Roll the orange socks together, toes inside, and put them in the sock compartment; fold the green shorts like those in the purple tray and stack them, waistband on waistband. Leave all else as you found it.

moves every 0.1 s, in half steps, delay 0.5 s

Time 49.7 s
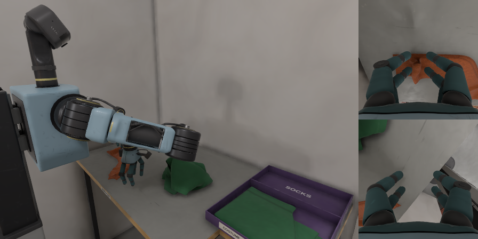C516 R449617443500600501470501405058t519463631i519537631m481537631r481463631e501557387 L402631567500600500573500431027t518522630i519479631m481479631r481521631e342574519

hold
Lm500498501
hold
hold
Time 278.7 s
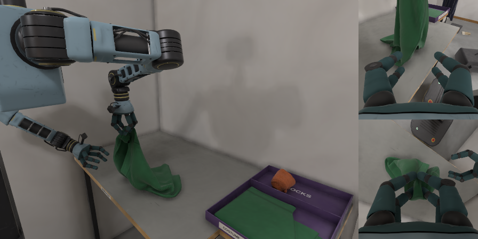C516 R441569455500600500404500528000t519490628i519505628m481509629r481490629e491493401 L405610470589542482480500402061t518539631i519462631m481462631r481538631e304535459

R517496468 L510506476500498496500
R519496462 L511506472500498496500t500499500i500502500m500502500r500498500
R521496459e520488465 L513508468499498493500i500501500m500500501r500499500
R522496457e522486461 L513508468499498493500m500501500
R524496456 L513510467499496493500
R525494454 L514510465499496493500t500499500i500502500m500502500r500498500
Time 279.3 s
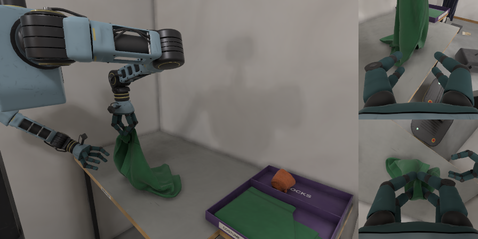C516 R442569454500600500404500528000t519490628i519505628m481509629r481490629e492492400 L406610469589541482480500402061t518539631i519462631m481462631r481538631e304535459

R525494454 L514510465i500501500m500501500r500499500
R525496454 L514508465500498494500m500499500
R523496458 L513508468500498494500m500499500
R520496461 L512508470499496493500t500499500i500502500m500502500r500498500
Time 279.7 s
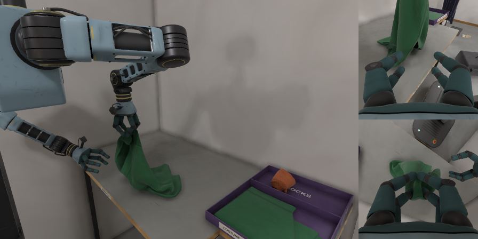C516 R446569447500600500404500528000t519490628i519505628m481509629r481490629e495491395 L408611464591538483482500402059t518538631i519462631m481463631r481537631e306538454

R519496464 L510508474i500501500m500501500r500499500
R515496467 L510508476500498496500r500501500
R511498478 L507504483m500499500r500501500
hold
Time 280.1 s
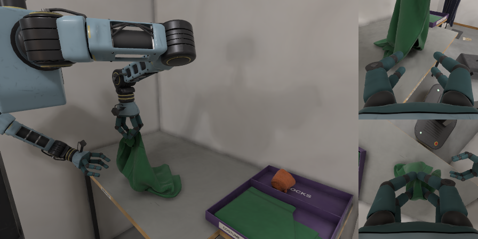C516 R450568440500600500404500528000t519490628i519505628m481509629r481490629e498490387 L410613459593534485483501401058t518537631i519463631m481463631r481537631e308541448

L500500496500500500500
hold
hold
R497498497
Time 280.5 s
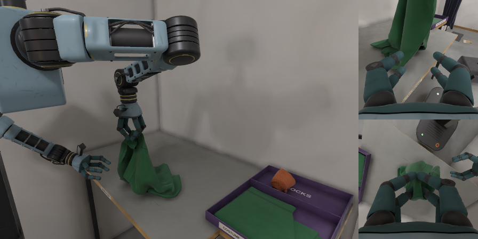C516 R453568435500600500404500528000t519490628i519505628m481509629r481490629e500489380 L412614455594531486485500401056t518537631i519464631m481464631r481536631e310542443

hold
hold
hold
hold
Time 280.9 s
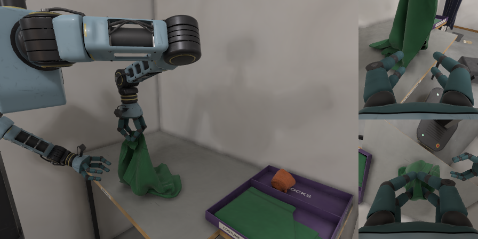C516 R454568434500600500404500528000t519490628i519505628m481509629r481490629e501489379 L413615454594531486485500401056t518537631i519464631m481463631r481536631e311543442

hold
hold
hold
hold
